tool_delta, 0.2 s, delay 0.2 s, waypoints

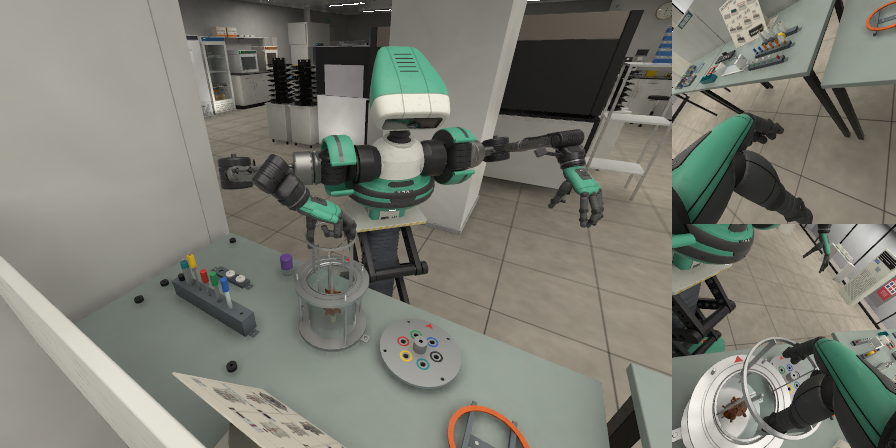R -25 411 621, 5 100 3, 98 -6 21, 84, tips 14 5 126, 24 104 125, 6 104 125, -10 40 66, -22 39 60. L 691 440 797, 0 100 0, -22 0 98, 96, tips 15 12 123, 21 -106 124, 4 -106 125, -13 -107 122, -28 -104 102. Base. Camera 703, 0 51 86, 100 1 0

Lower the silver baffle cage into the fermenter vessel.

R500500502500500500512t500472491i500500500m499529488r500500500l501500499 L500500500501499500500t500500500i500500500m500500500r500500500l500500500 B500500500
